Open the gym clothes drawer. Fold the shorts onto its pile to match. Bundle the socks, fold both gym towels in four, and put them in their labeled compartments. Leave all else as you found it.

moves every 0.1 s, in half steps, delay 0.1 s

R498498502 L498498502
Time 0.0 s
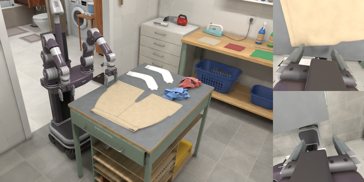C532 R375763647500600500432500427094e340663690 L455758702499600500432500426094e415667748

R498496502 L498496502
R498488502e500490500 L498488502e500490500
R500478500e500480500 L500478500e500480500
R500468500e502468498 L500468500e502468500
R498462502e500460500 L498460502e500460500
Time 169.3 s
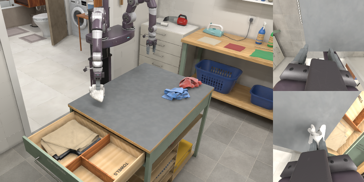C532 R436729624501597475510475404011e433619682 L542723788500600500425500434069e530597797

R442508463494514499500
R447508467492514499500
R453508472492514501500
R458508480494512501500
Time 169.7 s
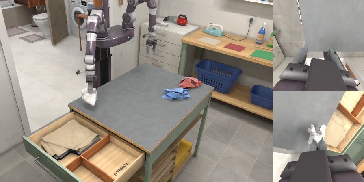C532 R424731615500596471502471404011e427624679 L542723788500600500425500434069e530597797

R464508485494514501500
R471510491494514499500
R480512496494512499500
R486512503494508499500
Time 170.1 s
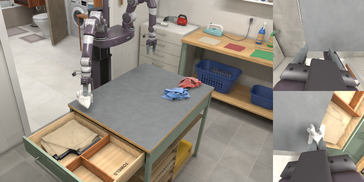C532 R416734611497595468493468406011e423628678 L542723788500600500425500434069e530597797

R493514509494506501500
R495520515494504501500
R500526516494502501500
R504528518494502501500
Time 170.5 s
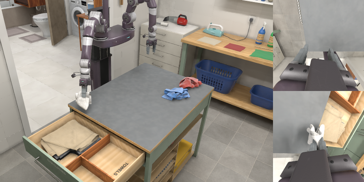C532 R414738612496593465490464407011e422631678 L542723788500600500425500434069e530597797

R504528518494502501500
R504528520494500501500
R504524522492500501500
R504520524492502501500
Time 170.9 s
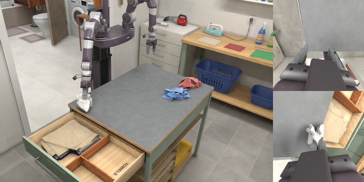C532 R414744615495592461490461409011e422634678 L542723788500600500425500434069e530597797

R502516522492502499500
R502516524492502501500e500508500
R503518528492500501500e500506496 Le502500498
R503516528490500501500
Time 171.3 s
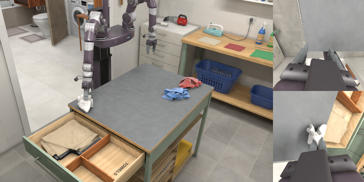C532 R415749620495590456489456411011e422636679 L542723788500600500425500434069e530597796

R503514530490500501500
R503512530490502501500
R503512530492502501500
R503512528492500501500
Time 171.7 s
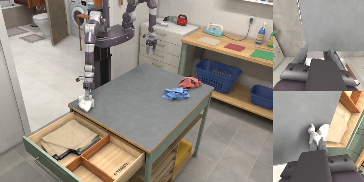C532 R416753625494587451490451414011e423637679 L542723788500600500425500434069e530597796

R503510528492500501500
R503510528492500499500
R503508528492500499500
R503508528492500501500
